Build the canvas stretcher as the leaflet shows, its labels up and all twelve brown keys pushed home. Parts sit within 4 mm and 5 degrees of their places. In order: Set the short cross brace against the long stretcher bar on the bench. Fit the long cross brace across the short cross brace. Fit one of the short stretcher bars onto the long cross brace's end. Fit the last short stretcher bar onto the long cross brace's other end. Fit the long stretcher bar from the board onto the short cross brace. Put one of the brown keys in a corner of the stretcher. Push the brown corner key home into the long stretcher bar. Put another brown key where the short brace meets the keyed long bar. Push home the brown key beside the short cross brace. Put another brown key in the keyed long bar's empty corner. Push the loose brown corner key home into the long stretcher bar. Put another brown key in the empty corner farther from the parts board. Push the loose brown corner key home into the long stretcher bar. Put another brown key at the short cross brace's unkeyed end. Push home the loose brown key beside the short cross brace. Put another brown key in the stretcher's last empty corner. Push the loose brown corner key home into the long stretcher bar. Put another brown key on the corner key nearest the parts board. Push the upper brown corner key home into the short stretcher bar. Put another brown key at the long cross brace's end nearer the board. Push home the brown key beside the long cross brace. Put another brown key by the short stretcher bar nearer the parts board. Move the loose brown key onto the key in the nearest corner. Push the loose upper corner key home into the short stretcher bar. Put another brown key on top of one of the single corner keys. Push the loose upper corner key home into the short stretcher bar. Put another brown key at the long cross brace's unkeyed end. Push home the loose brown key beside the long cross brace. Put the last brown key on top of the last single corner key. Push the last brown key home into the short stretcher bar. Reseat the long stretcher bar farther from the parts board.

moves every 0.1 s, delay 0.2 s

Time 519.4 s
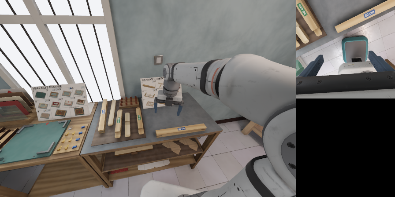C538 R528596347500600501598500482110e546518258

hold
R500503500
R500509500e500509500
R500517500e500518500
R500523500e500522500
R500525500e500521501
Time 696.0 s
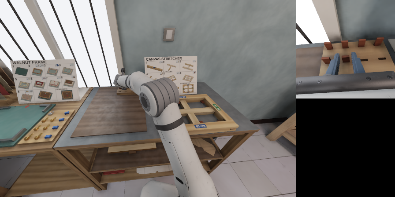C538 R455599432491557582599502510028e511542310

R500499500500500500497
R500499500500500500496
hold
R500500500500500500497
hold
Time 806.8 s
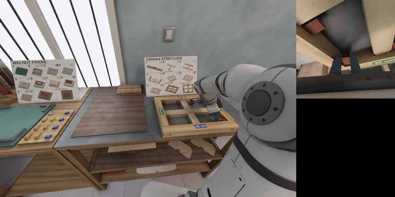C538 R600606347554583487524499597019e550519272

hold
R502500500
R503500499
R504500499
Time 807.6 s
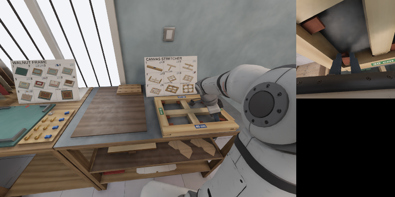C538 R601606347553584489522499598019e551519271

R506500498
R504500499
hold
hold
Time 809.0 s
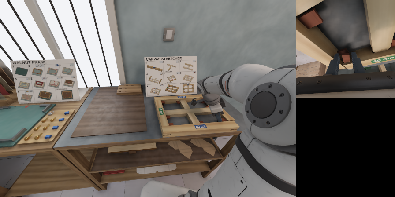C538 R601602347554584489522498598025e550519270

hold
R499499500500500500497
hold
R500500500
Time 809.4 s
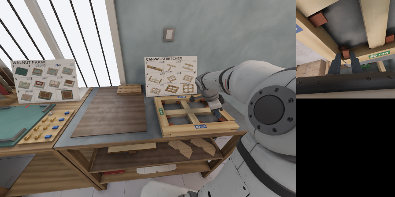C538 R599599348554584489522498598019e550519269

hold
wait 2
R499494501500503501540
R498489502500506503540
R502493502502512506540
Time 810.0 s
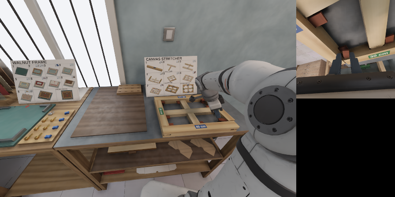C538 R599599348553584489522498597019e550519269

R508499502503517508540
R512501503504522510540
R514501504506527511540
R515501505508530511540
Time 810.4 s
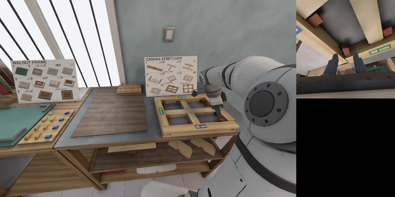C538 R602597349539590481546499589049e553520275

R516502507510531511540
R516501508511532510500
R517501508512531509500
R516500508512528507500
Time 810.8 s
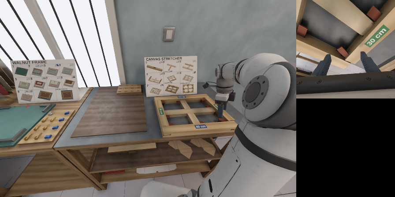C538 R608598351516597481578499563080e560522281

R515501507512525505500
R512504506510521503500
R509509504507516502500
R505516503504508500500
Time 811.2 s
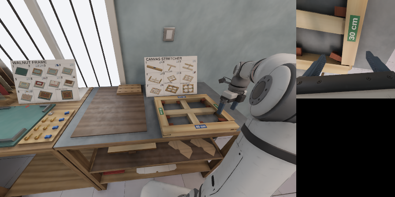C538 R615598355500600496597500523098e564523281

R502520501
R499514500500500500500
hold
hold
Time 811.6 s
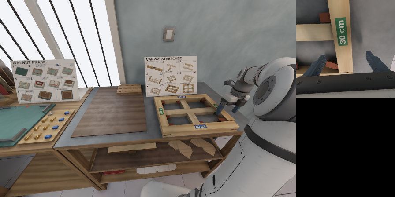C538 R616605356500600500599500515098e566523282

hold
R500504498501500499500
R501508496
R501506495501500499500
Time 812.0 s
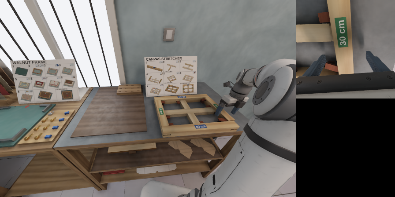C538 R616606355500600500599500515098e565523282

R501503494
R499501493
R499500493
R499500493
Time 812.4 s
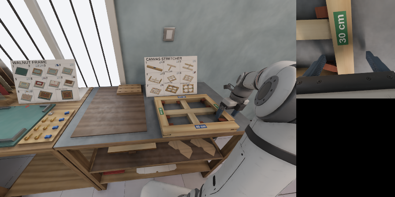C538 R616608353501600501599499515098e565522280

R499500493
R499500496
R498500498
R493500499
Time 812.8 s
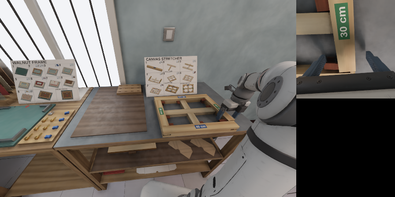C538 R616608350501600501599499515098e564522278

R489500498
R492500496
R497500493
R501500491
